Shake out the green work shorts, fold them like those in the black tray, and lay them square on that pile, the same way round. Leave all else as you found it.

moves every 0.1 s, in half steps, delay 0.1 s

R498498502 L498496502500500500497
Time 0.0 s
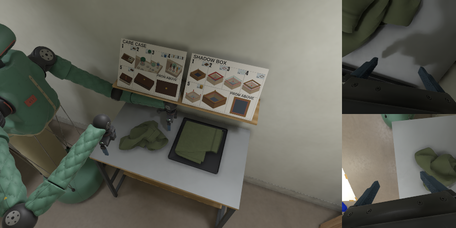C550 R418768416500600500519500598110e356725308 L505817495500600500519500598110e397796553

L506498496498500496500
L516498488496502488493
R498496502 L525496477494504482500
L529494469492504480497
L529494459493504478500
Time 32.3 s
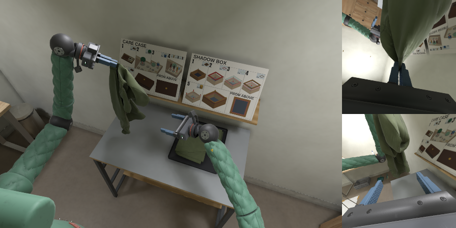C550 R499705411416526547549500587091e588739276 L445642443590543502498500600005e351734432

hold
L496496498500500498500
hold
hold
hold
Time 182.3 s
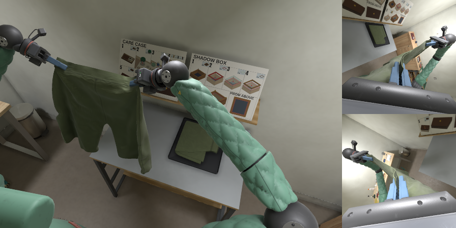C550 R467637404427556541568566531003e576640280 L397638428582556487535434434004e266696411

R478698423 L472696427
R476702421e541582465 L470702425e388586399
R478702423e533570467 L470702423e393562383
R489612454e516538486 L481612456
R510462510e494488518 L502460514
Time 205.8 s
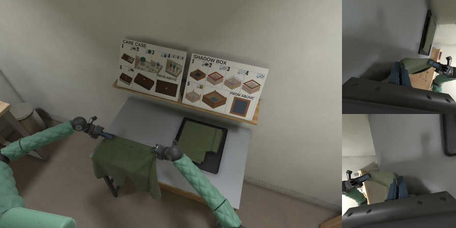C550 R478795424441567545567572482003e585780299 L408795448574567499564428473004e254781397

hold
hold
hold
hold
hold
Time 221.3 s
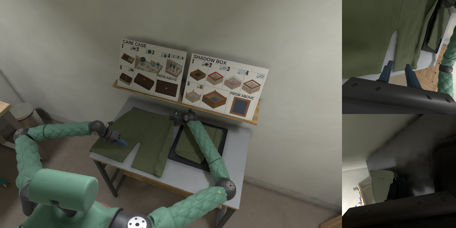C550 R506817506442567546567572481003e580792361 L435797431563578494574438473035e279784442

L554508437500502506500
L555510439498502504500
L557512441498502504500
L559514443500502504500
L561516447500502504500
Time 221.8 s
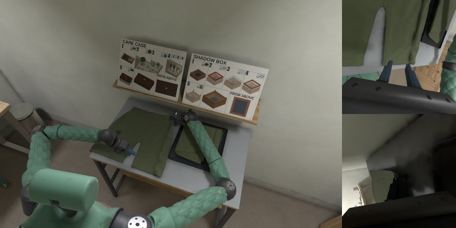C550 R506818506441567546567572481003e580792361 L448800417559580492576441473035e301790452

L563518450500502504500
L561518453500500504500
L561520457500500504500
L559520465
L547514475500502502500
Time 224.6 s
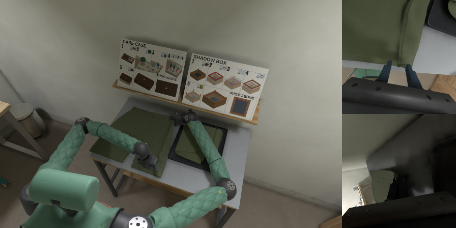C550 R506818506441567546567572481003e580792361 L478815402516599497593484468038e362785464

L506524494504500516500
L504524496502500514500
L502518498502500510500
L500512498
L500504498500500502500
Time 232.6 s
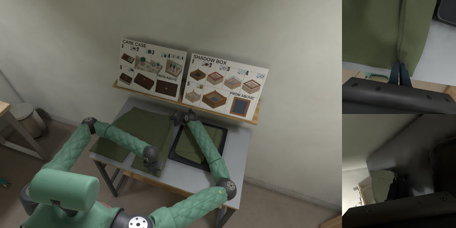C550 R506817506442567546568571482003e580791361 L480820401504600499594496468004e371784464

R492478502512502486500 L492458506502500504500
R486474504512504482500 L488446510502500504500e500430514
R482474504515504476500 L484438514502500504500e492412518
R480474506515506474500 L480430516502500504500e488426514
R478476505515508474500 L476434513e482460508
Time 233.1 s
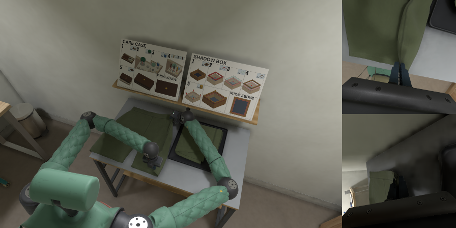C550 R504812507454569555578562488003e581786362 L478808404501600500595499468004e370768467

R470480507511508474500 L472434517e470450509
R466480509509508474500 L466438519e456426511
R462482509507508472500 L457440521e448428509
R460480509507508472500 L451444521
R456486511505510472500 L447448523
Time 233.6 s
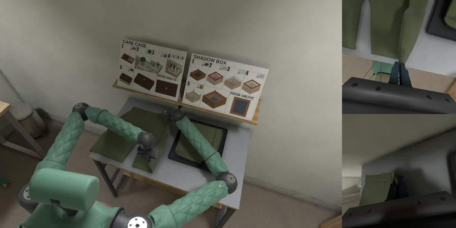C550 R496808509474573564589543486003e578781370 L469793409500600500595500468004e359752469

R456484513505510472500 L445452525
R454490511503510472500 L439458525498500500500
R454488513503512474500 L437464525498500496500
R452488513503512476500 L437466525498500494500
R452490513501512476500e451482561 L437470525498500492500
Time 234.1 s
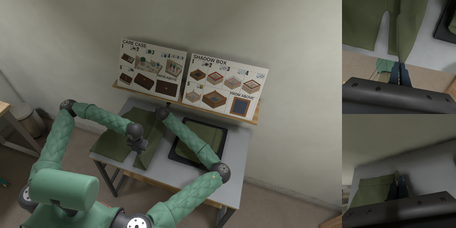C550 R485805512497574567595523479003e569777383 L455782416502600499595498468004e341748469

R454490513499512478500 L435474524496500490500
R454492513499512478500 L433478524496500488500
R452494513497512478500 L431484524494500488500
R454494513497510476500 L433490522494500486500e389524469
R456496513495510476500 L433494522494500484500e381530463
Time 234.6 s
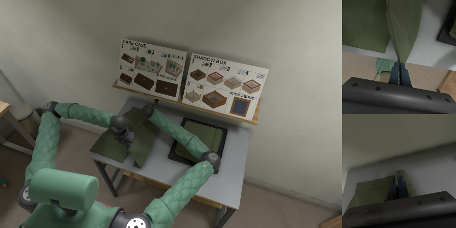C550 R473804516519574565595503469003e555772398 L438777423512599495594487468004e314752463

R456496511493510476500e429482558 L435496520494500480500e379532455
R456500513491510476500e425480558 L435496520493500478500e377550445
R460494515491510478500 L437494521491500476500e383554439
R462502511489510478500 L436498518491500474500
R462500511489510478500 L437496521491500474500
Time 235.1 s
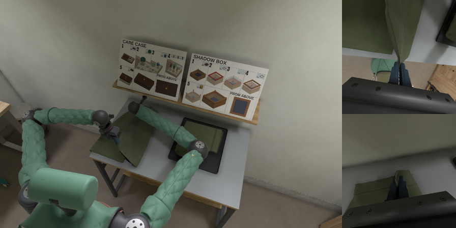C550 R462804520539572557590482462003e538767411 L421777429531595489589467469004e283761449

R462496513487510478500e417460548 L437494521491500474500
R462502511484510480500e415448546 L438498519491500474500
R466500511482508480500e411456544 L438502519493500476500
R468506509480506482500e413466538 L440510517493500478500
R470508509478504481500e413462534 L442518517492500480500
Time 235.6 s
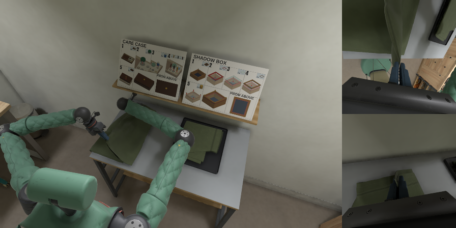C550 R452805524557570544582459459003e519755422 L405777434551584482579446473004e255763426

R472506509480504482500 L444528517492500482500
R474508509480504484500 L446536515494500484500e438494418
R476506509480504486500 L448538515494500484500
R478510505480502488500e419492520 L450546513496498486500
R478512503482502488500e415488520 L454550511498498486500
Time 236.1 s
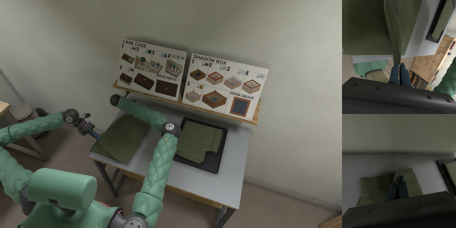C550 R445808527568568529573441465003e500750428 L390786439564574478570433476004e238761404

R480506506486504490500e424492514 L460552509498498488500
R482508506486504494500 L464556507498498490500
R486510504488504496500 L468560507500496492500
R488510502488502496500 L470560505500496494500
R490506500492502496500 L476554503500498494500
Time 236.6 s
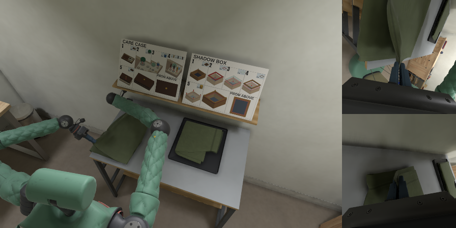C550 R440811528573565518568432471003e487749430 L380801442571567479564426479004e231757392

R492504500494502498500 L482546502500498496500
R496502498496502500500 L488532500502498498500
R496500498496500500500 L492522500
L496510500
R500498498 L500502498500500500500
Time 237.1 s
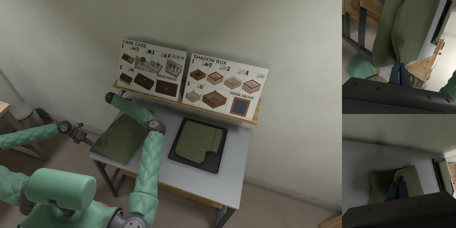C550 R438813529574565514566430474003e484750431 L376811443573565480562424479004e230756389

hold
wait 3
L502496498
L504496498
hold
hold
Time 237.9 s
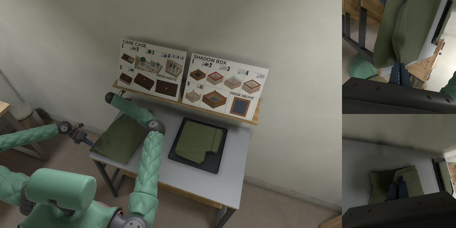C550 R438813529574565514566430474003e484750431 L377811443573565480562424479004e230756389

hold
R498496498 L498498500
R494498502 L492498502
R488500506 L486500504
R486500508 L482504504
R486502508 L482508506
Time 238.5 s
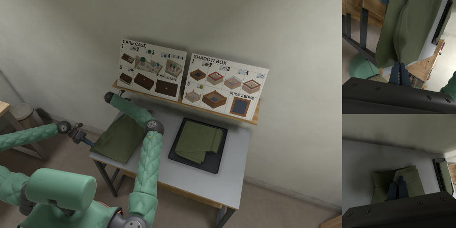C550 R436814531574565514566430474003e480751431 L373812444573565480562424479004e229755387

R486506506 L484512504
R490508504 L488514502
R494510502 L492516502
R498508502 L496514500
R498506500 L498510500
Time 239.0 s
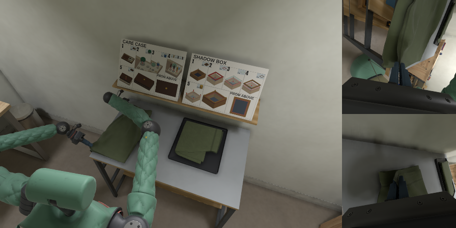C550 R434816532575565514566430474003e476753431 L371816445573565480562424479004e229754386

L500504498
hold
hold
hold
R502496496500502500519 L502496498500500500516
hold
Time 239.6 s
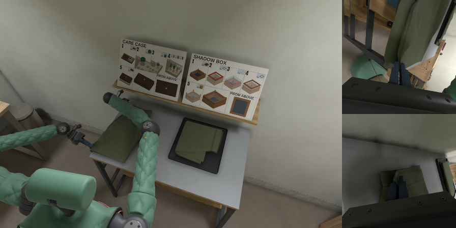C550 R433817532575565514566430474003e475753431 L371817445573565480562424479004e229754386

R500496498500500500500
hold
L500496498
R494492498 L494492500
R480484500 L484486502500500500503
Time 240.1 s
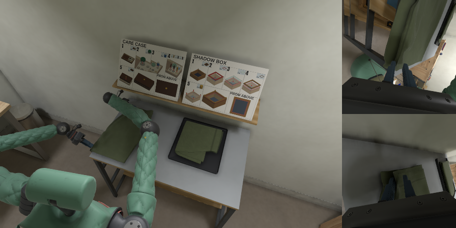C550 R433817532575565514566430474022e475753431 L370817445573565480562424479020e228754386

R466470489502500500503 L476476505
R459456473502500502500 L474464505500498502500
R465454455510502510500 L484462504498492508500
R479458439518502518500e550464497 L498468502494482518504e502500502
R496468432523504525500e570442494 L506478502491478524500
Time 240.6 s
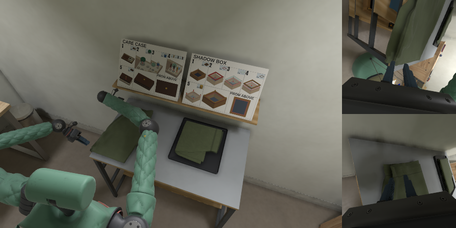C550 R424807523569570519571438468025e479747431 L366810447569570484569429487027e227750382

R500470430525506527503e568430490 L508482502491476526500
R500478430521508527500e562448487 L508486500491476524500
R498480430521508527500 L506486502491474524504
R498482428519508526500 L506488500491474524500
R500484424517510526503 L508488498491474524500
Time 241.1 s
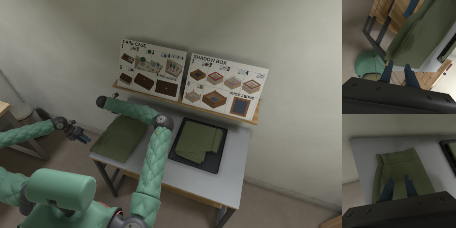C550 R423802506554579530580463453031e500734427 L367807447556583492583445509031e229752387

R502486418513514526500 L510488498489474522500
R502488408511518526500 L510488498490472520504
R504488406507518526500e558508481 L510492494490472518500
R504488404505520528504e557482477 L510492494492472518500
R506488406505522530500e555490477 L510490494492472516500
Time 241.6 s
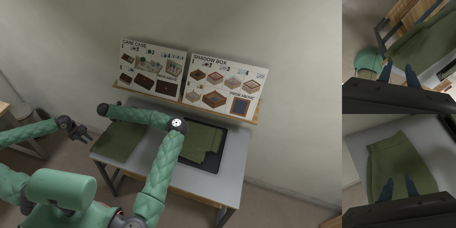C550 R424799486541586531579484440035e518733421 L369805447544590496586459531035e232757394

R508492406503522530500e563514475 L510490494492472514503
R510494410501522530500 L510494494492474512500
R510494416499522530503 L512494494492476512500
R510496416499522530500 L512494494492476512500
R510496416499522530500 L512494494492474510500e521512533
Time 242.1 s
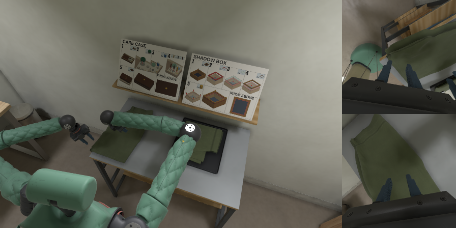C550 R426798464522594527567506426038e535738414 L372804446534594498580472554038e236761401

R510496418497520528500 L510494494494476508500
R508496420497520528503 L510494494494476508503
R508496424497520528500e553538467 L510496494494476508500
R510498428497520528500e551538465 L510498494494478508500
R509498438495518522500e543532471 L508498494496482506500
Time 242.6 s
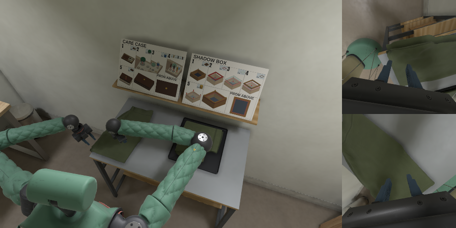C550 R428798443501597524548520414041e549747405 L374803445528596499567482572041e240763407

R507498454496512516500 L508498496498486504500
R503498474498506508500 L504496498498492502500
hold
hold
hold
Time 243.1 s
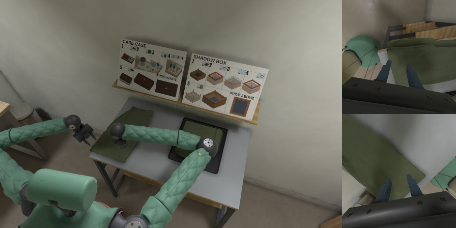C550 R429798438497597522543521412041e553750402 L375803445527596499563483575041e241764408

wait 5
R502496498
R502496500 L502498498
R504498500
R504498500500500502500 L504498500 B499501500
R504498500 L506496502 B498502500
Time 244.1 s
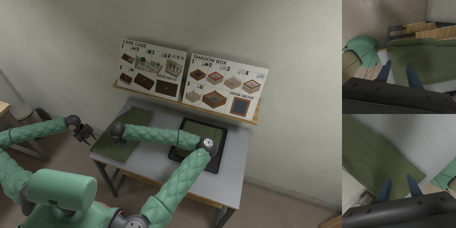C550 R429798439497597522543521412041e554750402 L375803445526596499564483575041e241764409

R504496500 L506496502 B497502500
R506496502 L506496502 B497502500
R508496502 L508496502 B496502500
R510498504 L510496504 B496503500
R510498504 L510498504 B495503500
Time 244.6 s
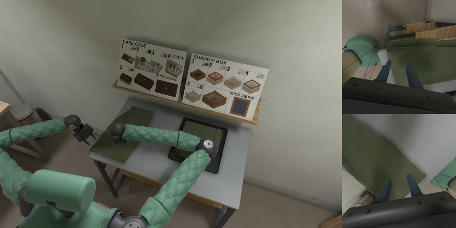C550 R429798439497597522543521412041e553750399 L375803445526596499564483575041e241765409

R510498506 L510498506 B495503500
R512498506 L512498506 B494503500
R514496506 L514496506 B494504500
R514496508 L514496506 B493505500
R514496508 L514496508 B492505500
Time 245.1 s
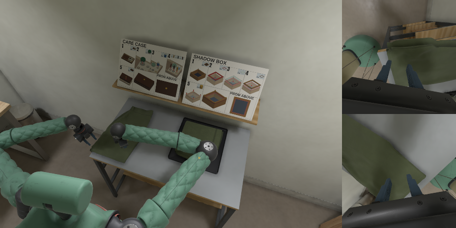C550 R429798439497597522543521412041e552751395 L375803445526596499564483575041e241767410

R514498510 L514498510 B492505500
R516498508 L516498510 B492505500
R518498510 L518496510 B491505500
R518498512 L520496510 B491506500
R518496512 L520496510 B490506500
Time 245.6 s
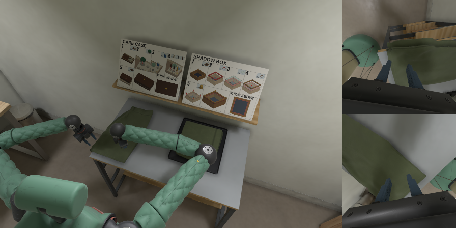C550 R429798439497598522543521412041e551751390 L375803445526596499564483575041e241770412

R518496512 L518496512 B490507500
R520498512 L520498514 B489507500
R522496515 L520496514 B489507500
R522498515 L524498515 B488507500
R524496515e508496492 L524496515 B488507500
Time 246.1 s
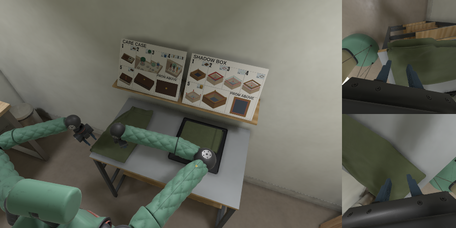C550 R429798439497597522543521412041e549751383 L375803445527596499564483575041e241772413

R522498515e508498492 L522496517e527512525 B488508500
R524496517 L524496517 B488508500
R524496517 L524496519 B487508500
R526500517 L526500517 B487508500
R526496517 L526496517 B487509500
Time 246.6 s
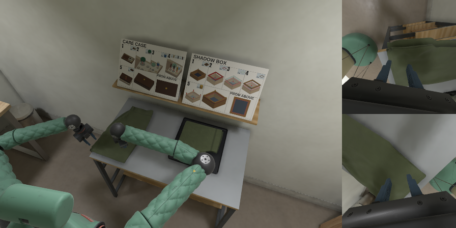C550 R429798438497598522543521412041e546751375 L375803445526596499564483575041e242775413

R526496519 L526496519 B486509500
R526498521 L526498519 B485509500
R528498519 L526496517 B485509500
R528496517 L528496519 B486509500
R528496519 L530498521 B486509500
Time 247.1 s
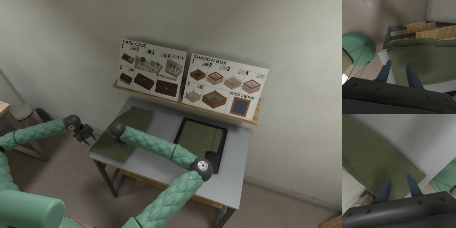C550 R429798438497597522543521412041e542751367 L375803445526596499564483575041e242777414

R528498521 L530498521 B485510500
R528498521 L528496521 B485510500
R528498521 L528496519 B484510500
R530496521 L528496521 B484510500
R532498521 L530496521 B484510500
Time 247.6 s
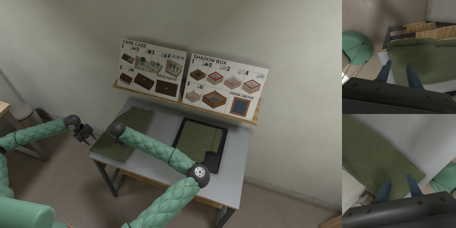C550 R429798438497598522543521412041e537752359 L375804445526596499564483575041e242779413

R530496521 L530496521 B484510500
R528498521 L530498521 B484510500
R530498521e504498496 L529496523 B484510500
R530496521 L530496521e537504523 B485510500
R529496523 L530496521 B485510501
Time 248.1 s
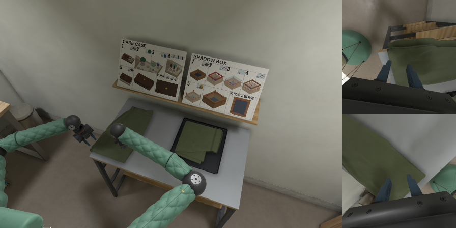C550 R429798438497598522543521412041e531751351 L375804445526596499564483575041e243781412

R530494521 L530496521 B484510500
R530500521 L530498521 B484510500
R530494521 L530496521 B484510500
R528496521 L530496521 B484510500
R530498521 L530498521 B484510500
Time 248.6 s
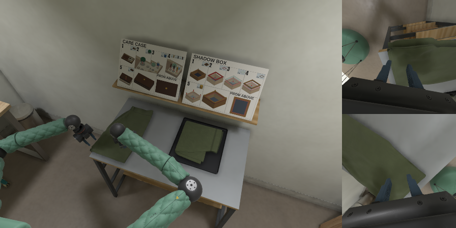C550 R428798438497598522543521412041e525750343 L375804445526596499564483575041e243781410

R530496521 L530496521 B485510500
R528496521 L528496521 B485510500
R528498521 L530498521 B484510500
R528498519 L528496521 B485509500
R530496519 L528496519 B485509500
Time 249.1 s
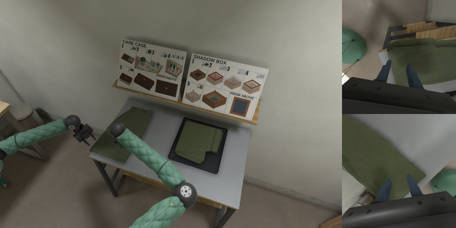C550 R428798438497598522543521412041e519751336 L375803445526596499564483575041e244781408

R530496519 L528496519 B485509500
R528498519 L528498519 B485510500
R526496519 L526496519 B486510500
R526498521 L526496521 B486509500
R524498521 L524496519 B486508500
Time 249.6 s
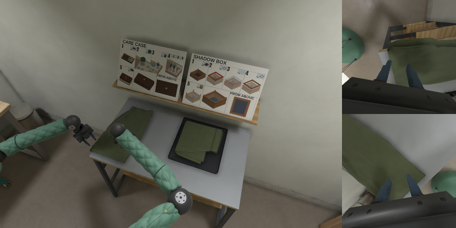C550 R428798438497598522543521412041e513751330 L374803445526596499564483575041e244781406

R526498519 L528498517 B486509500
R526496517 L526496517 B486509500
R522496517 L524496517 B487508500
R522498517 L522498519 B487508500
R524496517 L522496517 B488508500
